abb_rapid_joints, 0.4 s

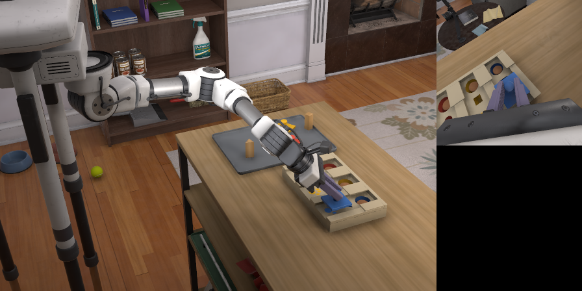R joints -29 80 93 105 143 70 -70, 837 -243 84, 69 -18 -70, -25 -97 0, 21. Torso joints 634. Base. Camera 374 -1357 966, 12 84 -53, 99 -16 -4
MoveAbsJ [-28.7,79.9,93.1,105.4,142.7,70.5,-70.0], vmax, fine, tool0;
g_MoveTo 20.9;
Set_torso [634.0];
Set_base [0.0,0.0,0.0];

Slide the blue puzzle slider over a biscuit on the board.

MoveAbsJ [-25.8,82.2,93.9,102.8,139.9,74.1,-67.3], vmax, fine, tool0;
g_MoveTo 19.0;
Set_base [-0.2,0.1,0.0];
